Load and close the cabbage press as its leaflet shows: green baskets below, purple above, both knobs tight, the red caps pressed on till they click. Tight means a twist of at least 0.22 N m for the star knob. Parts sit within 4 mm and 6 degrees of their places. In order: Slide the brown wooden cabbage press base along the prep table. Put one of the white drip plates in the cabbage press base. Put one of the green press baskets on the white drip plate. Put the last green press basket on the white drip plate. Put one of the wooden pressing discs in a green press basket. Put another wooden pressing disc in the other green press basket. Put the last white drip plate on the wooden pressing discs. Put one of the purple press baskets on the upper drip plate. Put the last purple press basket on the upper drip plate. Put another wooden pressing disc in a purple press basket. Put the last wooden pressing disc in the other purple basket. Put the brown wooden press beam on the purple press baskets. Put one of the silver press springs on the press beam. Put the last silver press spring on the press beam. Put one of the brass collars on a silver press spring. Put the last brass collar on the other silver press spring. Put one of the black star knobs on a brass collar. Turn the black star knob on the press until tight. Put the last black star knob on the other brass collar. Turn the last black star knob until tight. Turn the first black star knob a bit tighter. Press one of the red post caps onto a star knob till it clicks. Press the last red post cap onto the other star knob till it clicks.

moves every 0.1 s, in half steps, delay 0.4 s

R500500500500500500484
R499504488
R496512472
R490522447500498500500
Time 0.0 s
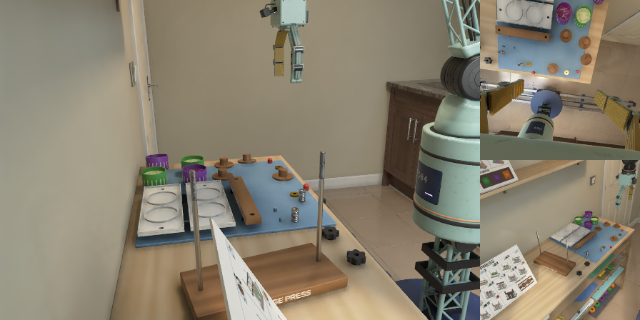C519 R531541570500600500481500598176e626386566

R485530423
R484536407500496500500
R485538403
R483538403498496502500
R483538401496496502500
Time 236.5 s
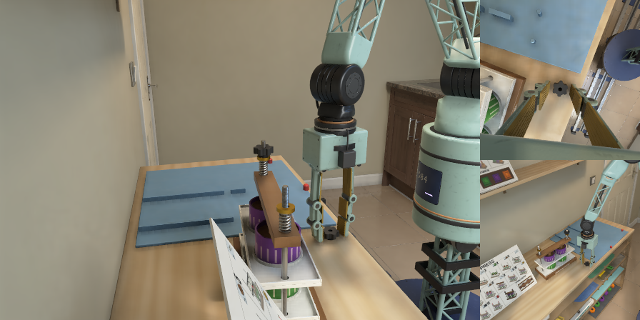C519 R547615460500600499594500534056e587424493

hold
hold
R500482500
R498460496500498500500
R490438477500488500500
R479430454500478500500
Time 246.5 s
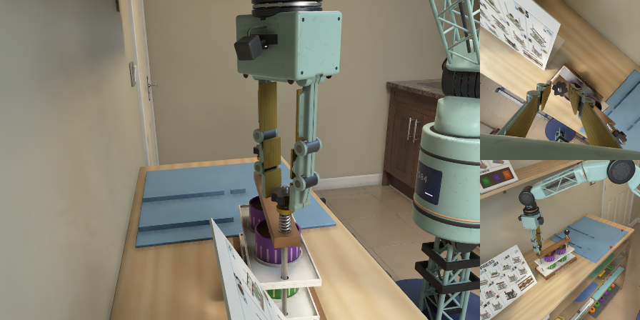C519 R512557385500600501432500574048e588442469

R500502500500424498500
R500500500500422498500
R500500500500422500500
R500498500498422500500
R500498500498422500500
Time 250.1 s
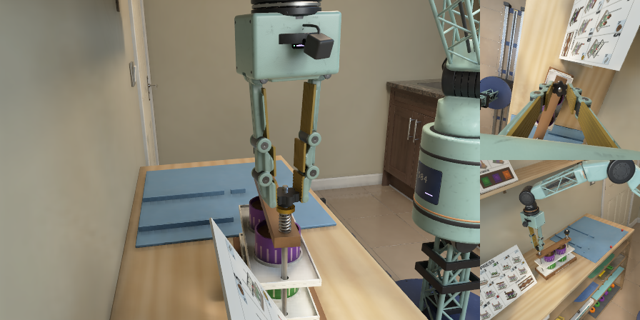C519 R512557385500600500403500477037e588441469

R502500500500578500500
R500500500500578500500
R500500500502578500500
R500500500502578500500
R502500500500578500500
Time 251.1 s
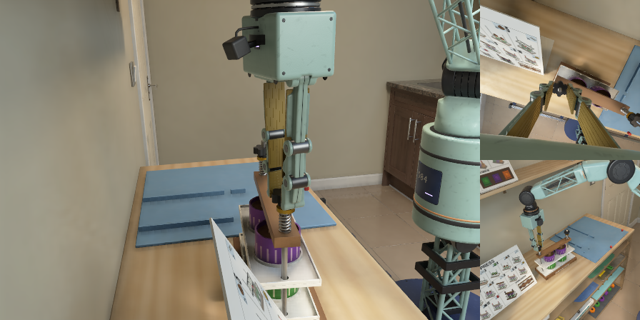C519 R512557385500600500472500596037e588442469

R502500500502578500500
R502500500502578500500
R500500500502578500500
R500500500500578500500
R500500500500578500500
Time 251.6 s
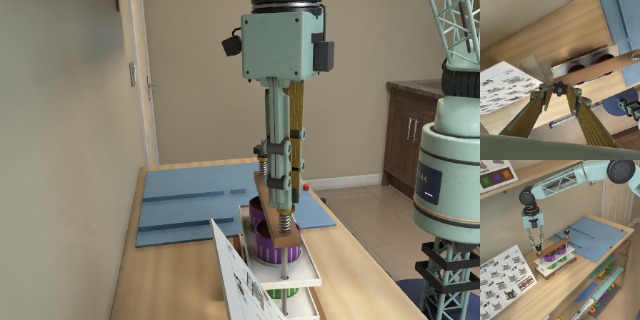C519 R512557385500600500546500589037e588441469

R500500500502578500500
R502500500502576500500
R502500500500578500500
R500500500500576500500
R500500500500570500500
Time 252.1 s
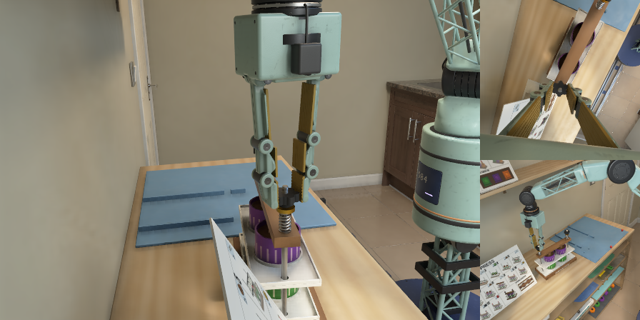C519 R512557385500600501595499532037e588441469

R500500500500558500500
R500500500500532500500
R502500500500510500500
hold
hold
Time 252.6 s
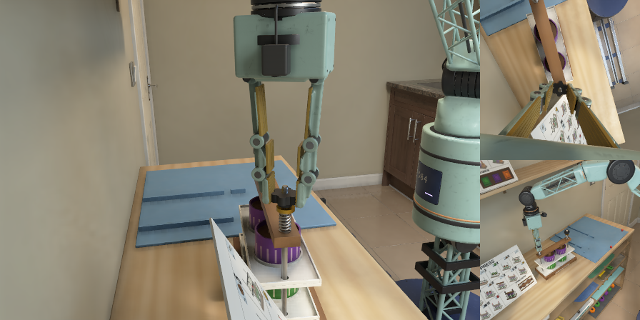C519 R512557385501600501593500463037e588442469

R500500500500500500514
R500500500500500500511
hold
hold
R500500500500494500500
R500500500500470500500
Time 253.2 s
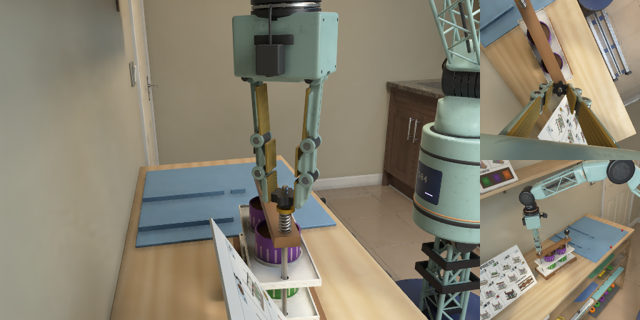C519 R512557385501600501589500454038e588442469

R500500500500446500500
R500500500500430500500
R500500500500424500500
R500500500500422500500
R500500500500422500500
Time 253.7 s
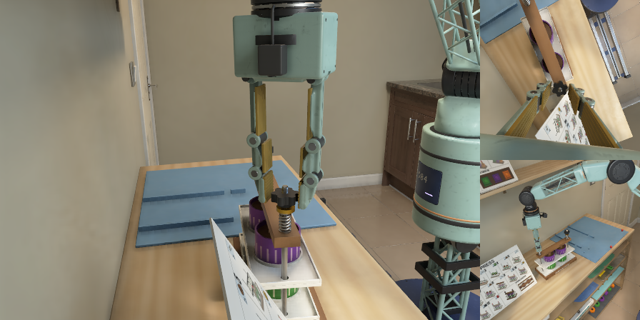C519 R512557385501600501593500464048e588442469

R500500500500422498500
R500500500500422498500
R500502500500422500500
R502500500500422500500
R500500500500424500500
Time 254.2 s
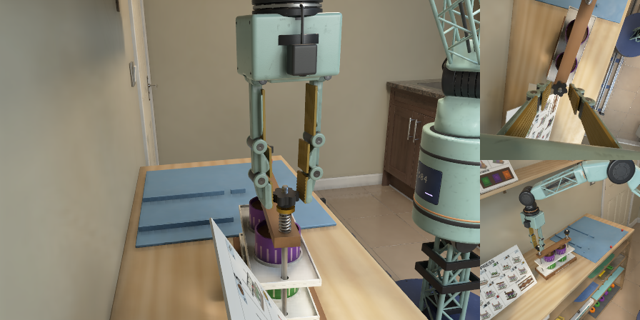C519 R512557385500600501594500534048e588442469

R498500500500424500500
R500500500500422498500
R500500500500422498500
R500500500498424500500
R500500500498424500500
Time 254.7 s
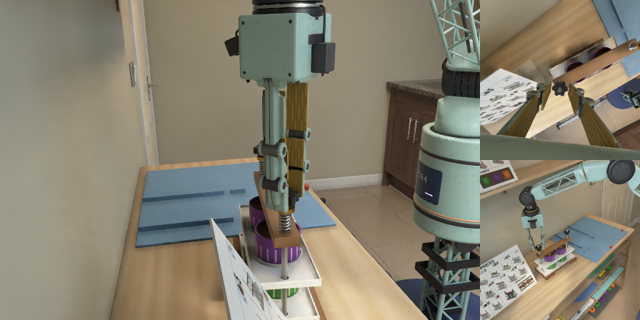C519 R512557385500600501544499590048e588442469

R500498500500422500500
R500502498500422500500
R502500500500422500500
R500500500500424500500
R500500500500424500500
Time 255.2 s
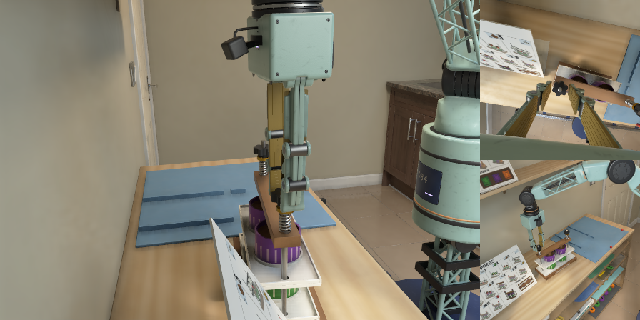C519 R512557385500600500470500595048e588441469

R500500500500422498500
R500498500500422498500
R498500500500422500500
R500500500500422500500
R500500500500422500500
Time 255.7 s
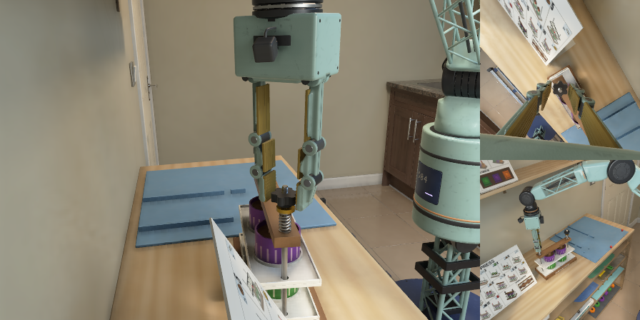C519 R512557385500600501413500549048e588441469

R500502500500422500500
R502500500500422500500
R500500500500424500500
R500500500500422500500
R500500500498422498500
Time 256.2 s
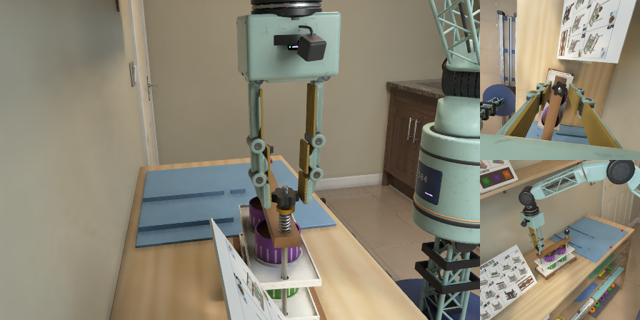C519 R512557385501600501403501475048e588442469

R500500500498424498500
R498500500500424500500
R500500500500428500500
R500500500500438500500
R500500502500462500500
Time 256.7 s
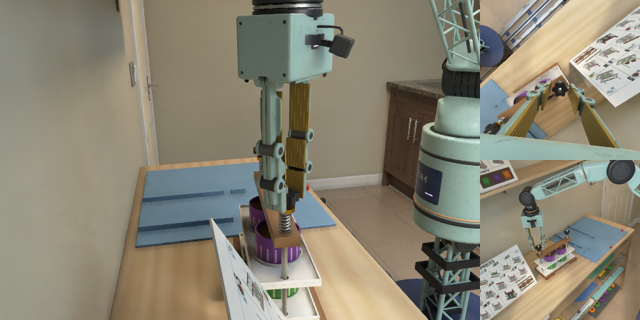C519 R512557385501600501447501415048e588442469

hold
hold
R500500500500500500483
hold
hold
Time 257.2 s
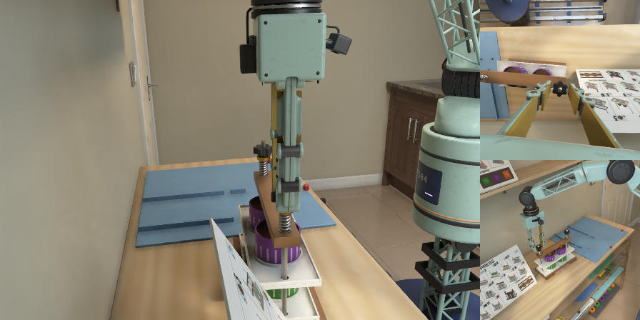C519 R512557385500600501505501400048e588442469

hold
R500500500500504500500
R500500500500526500500
R500500500500550500500
R500500500500566500500
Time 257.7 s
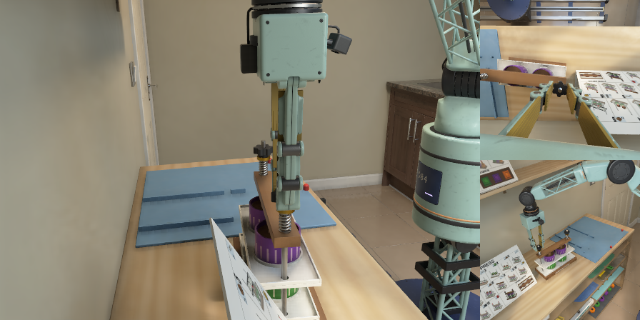C519 R512557385500600501505501400037e588442469

R500500500500574500500
R500500500500578500500
R500500500500578500500
R500500500502578500500
R500500500502578500500
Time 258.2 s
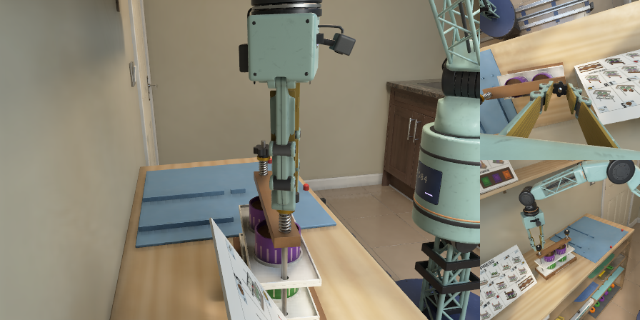C519 R512557385501600501472501404037e588442469

R500500500500576502500
R500500500500578502500
R500500500502578500500
R500500500502578500500
R500500500500578500500
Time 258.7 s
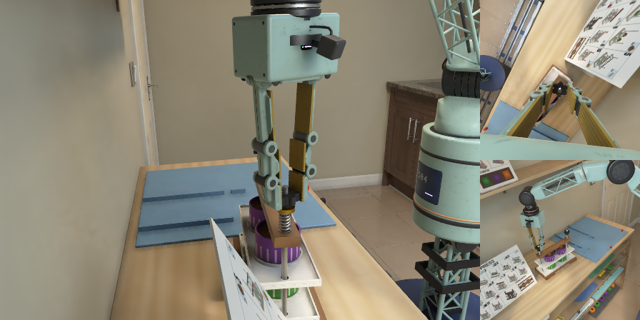C519 R512557385501600501413501450037e588442469

R502500500500578500500
R502500500500578500500
R502500500500578500500
R502500500502578500500
R502500500502578500500
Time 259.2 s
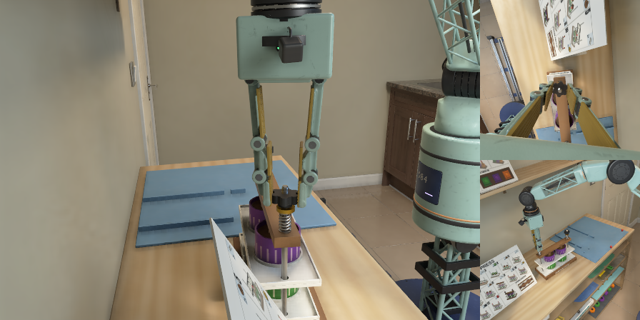C519 R512557385501600501403500523037e588442469

R502500500502578502500
R502500500502576502500
R502500500502576500500
R502500500500578500500
R502500500500578500500
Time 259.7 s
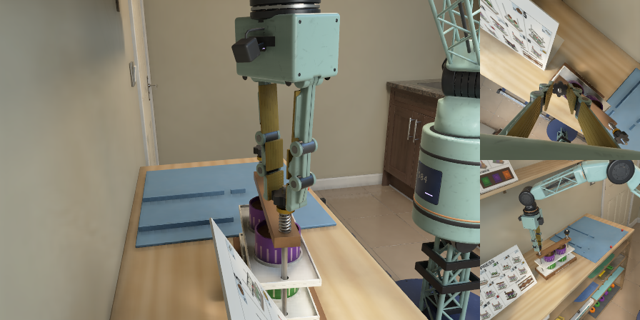C519 R512557385501600500446500584037e588442469

R502500500502578500500
R502500500502578500500
R502500498500578500500
R502500498500578500500
R502500498500578500500
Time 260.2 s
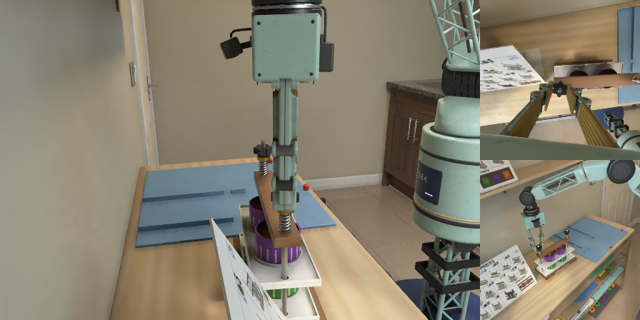C519 R512557385500600500518500598037e588441469

R502500498500578500500
R502500498500578500500
R500500498500578500500
R500500498500578500500
R500500498500576500500
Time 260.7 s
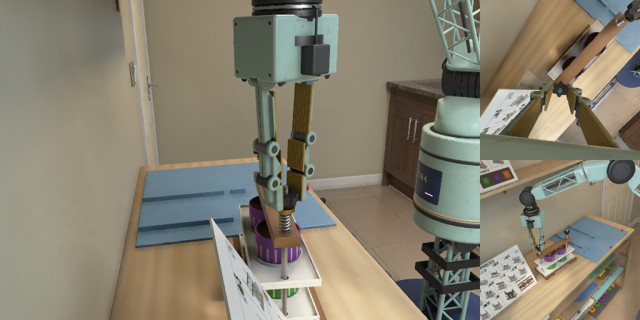C519 R512557385500600501581500558037e588442469

R500500498500572500500
R500500498500566500500
R500500498500544500500
hold
R500500498500502500500
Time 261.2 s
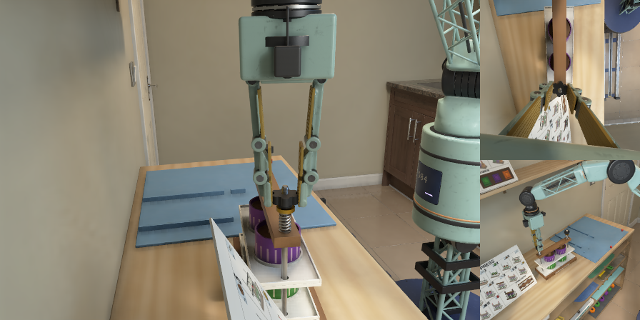C519 R512557385500600500599500486037e588442469

hold
R500500498500500500514
R500500498500500500511
hold
hold
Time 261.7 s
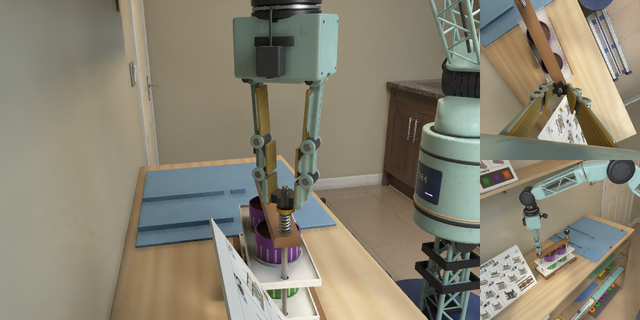C519 R512557385501600500589500454037e588442469

R500500500500498500500
R500500500500480500500
R500500500500454500500
R500500500500434500500
R500500500500426500500
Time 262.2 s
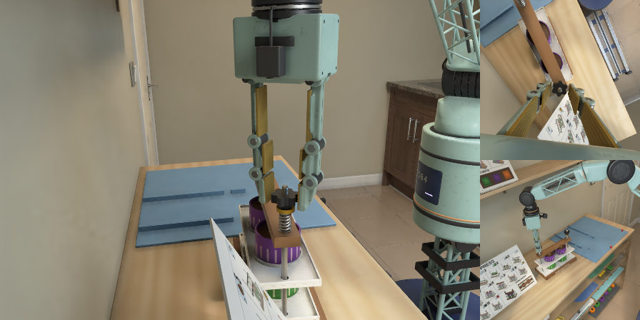C519 R512557385501600500589500454048e588442469

R500500500500424500500
R500500500500422500500
R500500500500422500500
R500500500500422498500
R500500500500422498500
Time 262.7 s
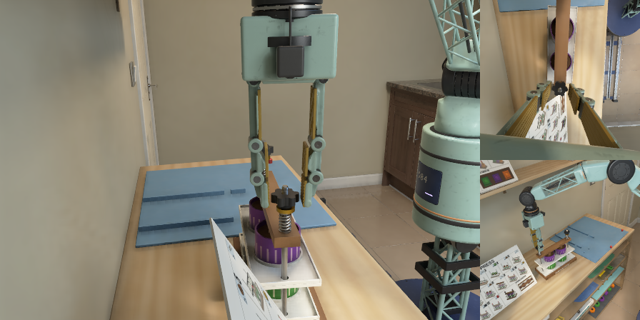C519 R512557385500600501600500506048e588442469

R500500500500424500500
R500498500500424500500
R500500500500422500500
R500502500500422500500
R500500500500422500500
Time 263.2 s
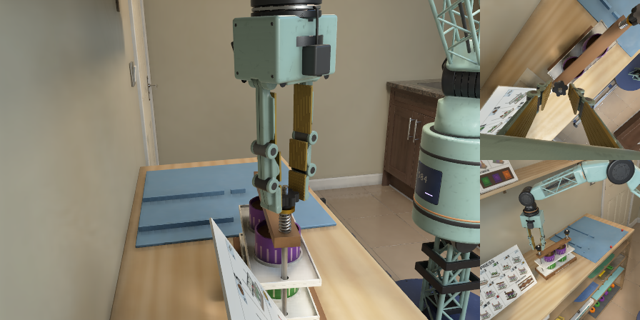C519 R512558385501600501568499574048e588442469

R500498500500424498500
R500500500500424498500
R500500500500422500500
R500500500498422500500
R500500500500422500500
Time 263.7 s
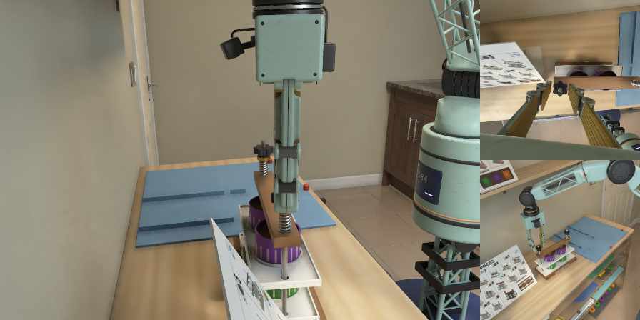C519 R512557385500600501498499600048e588442469

R500500502500424500500
R500500500500422500500
R500500500500422500500
R500500498500424498500
R500500500500424498500
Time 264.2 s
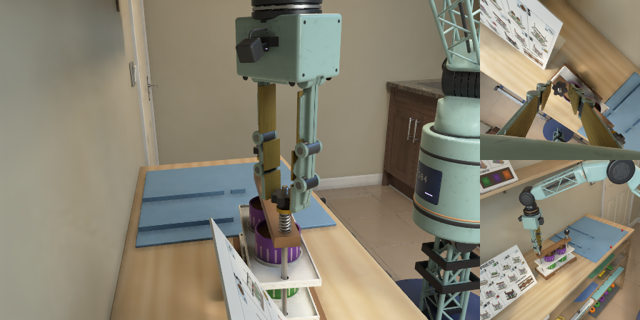C519 R512557385500600501430500571048e588442469

R500500502500422500500
R500500500500422500500
R500500500500422500500
R500502500500422500500
R502498500498424500500
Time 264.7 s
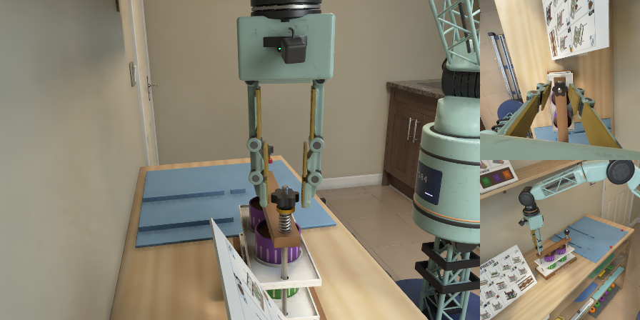C519 R512558385501600501400501504048e588442469

R500498500498424498500
R498500500500422498500
R498502500500422500500
R502500500500422500500
R502500500500426500500
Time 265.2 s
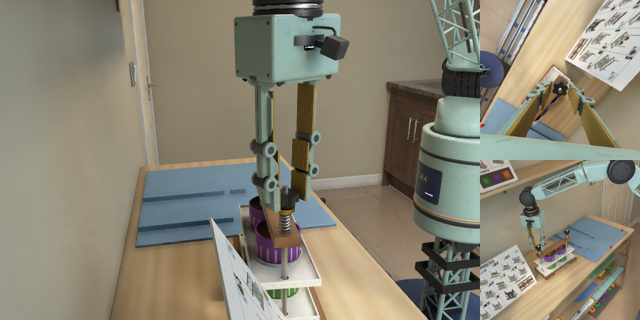C519 R512557385500600500425501434048e588442469

R500500500500432500500
R500500500500452500500
R500500500500480500500
hold
R500500500
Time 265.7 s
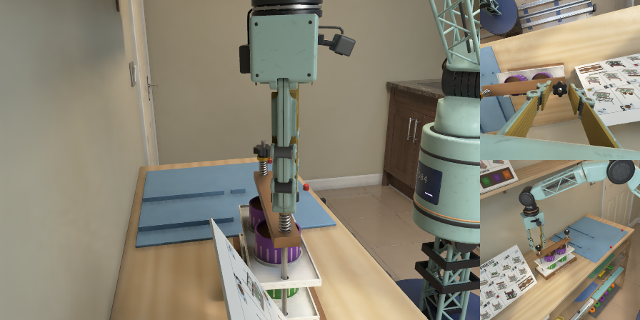C519 R512558385500600501490501401048e588442469

hold
hold
R500500500500500500483
hold
hold
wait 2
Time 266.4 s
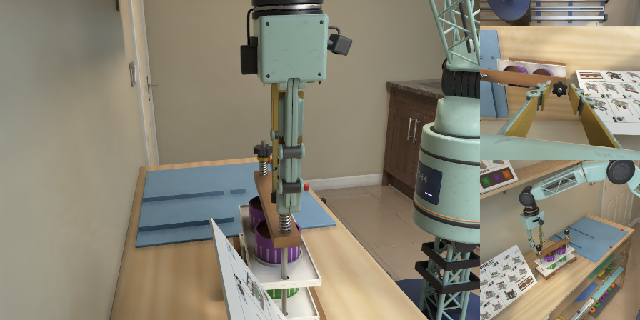C519 R512557385500600501505501400048e588442469

hold
R500500500500514500500
R500500500500540500500
R500500500500562500500
R500500500500572500500
R500500500500576500500
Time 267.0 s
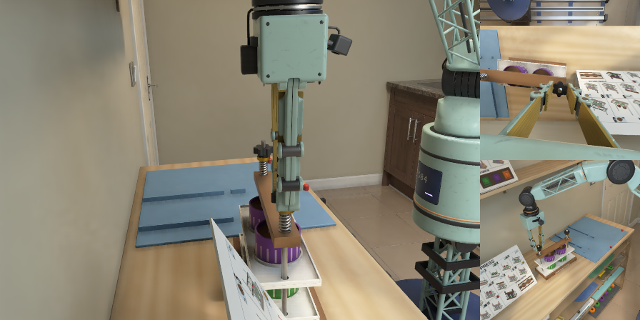C519 R512557385500600501505501400037e588442469

R500500500500578502500
R500500500500578502500
R500500500500578500500
R500500500500578500500
R500500500500578500500
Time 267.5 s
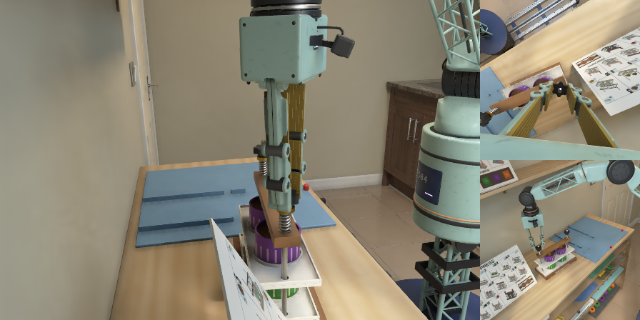C519 R512558385501600501450501413037e588442469

R500500500500578500500
R500500502500578500500
R500500502502578500500
R502500500502578502500
R502500500502578502500
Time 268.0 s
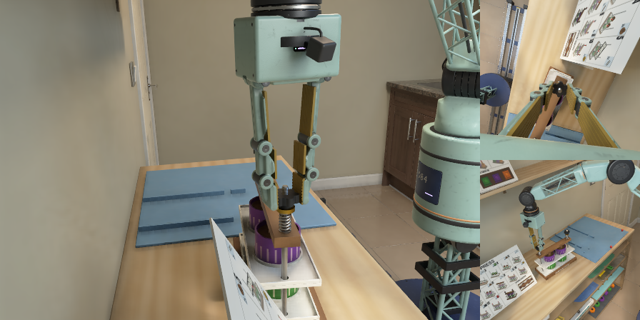C519 R512558385501600500404501472037e588442469

R502500500500578500500
R502500502500578500500
R502500502502578500500
R502500500502578500500
R502500500502576500500
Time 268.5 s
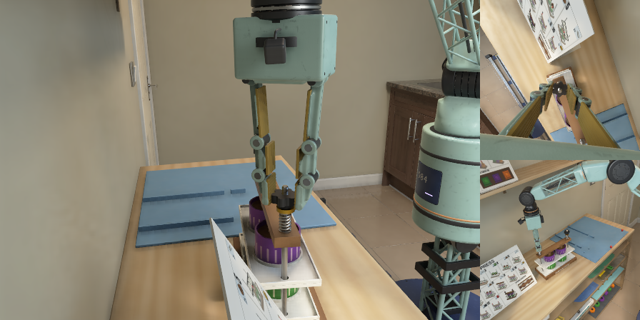C519 R512558385500600501411500546037e588442469

R502500500502576500500
R502500500502578500500
R502500500502578500500
R502500500502578500500
R502500500502578500500
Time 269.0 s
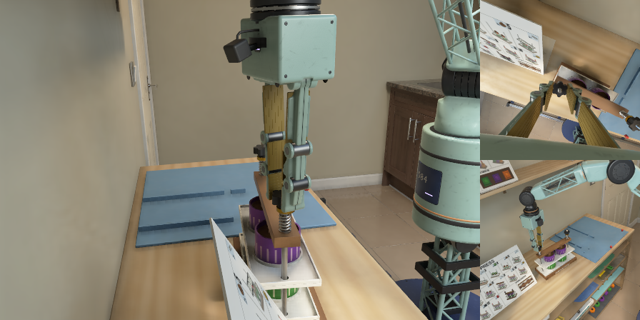C519 R512558385501600500468500595037e588442469

R502500498502578500500
R502500498502578500500
R502500498502578500500
R502500498502576500500
R502500498500576500500
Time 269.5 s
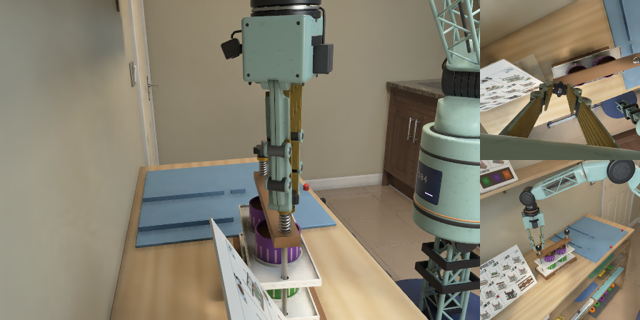C519 R512558385500600500542500591037e588441470

R502500498500578500500
R502500498500578500500
R500500498500578500500
R500500498500576500500
R500500498500570500500
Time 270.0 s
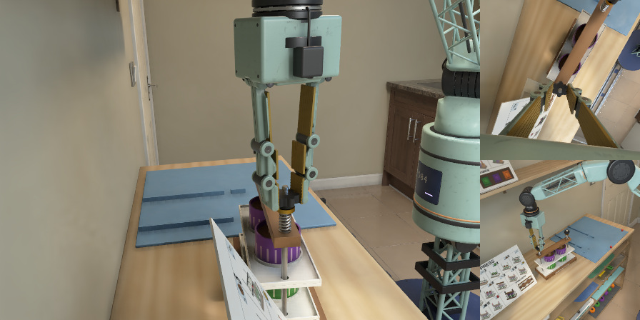C519 R512558385500600501593500537037e588442469

R500500498500554500500
R500500498500526500500
hold
hold
R500500498500500500515
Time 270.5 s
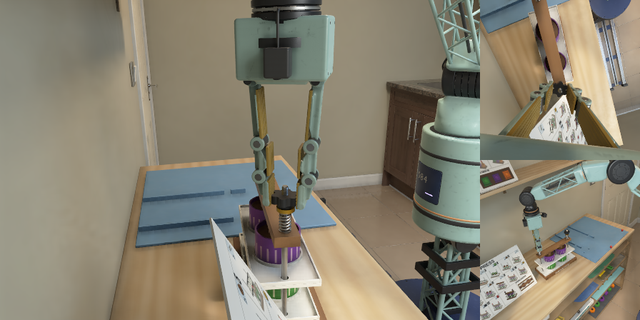C519 R512558385501600501594500465037e588442469

R500500498500500500511
hold
hold
R500500500500490500500
R500500500500464500500
R500500500500442500500
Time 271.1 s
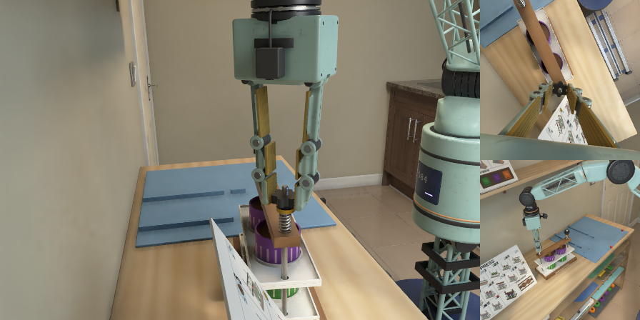C519 R512558385501600501589500454045e588442469

R500500500500428500500
R500500500500422500500
R500500500500422500500
R500500500500422500500
R500500500500424498500
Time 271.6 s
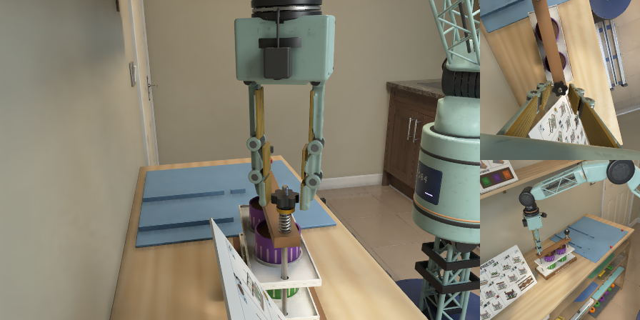C519 R512558385501600501597500477048e588442469

R500500500500424498500
R500500500500422500500
R500500500498422500500
R500498500498422500500
R500500500500424500500
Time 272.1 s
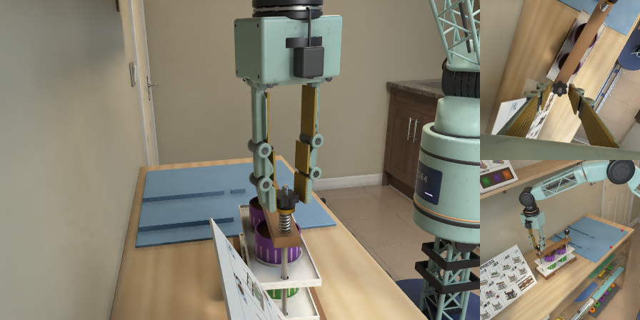C519 R512558385500600501586499551048e588442469

R500500500500424500500
R500500500500422500500
R500500500500422498500
R500500500500424498500
R498502500500422500500
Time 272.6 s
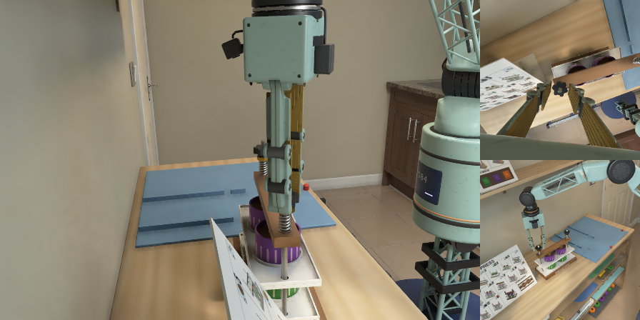C519 R512558385500600500527500596048e588442469

R500500500500422500500
R502498500500422500500
R500500500500422500500
R500500500500424500500
R500500500500422500500
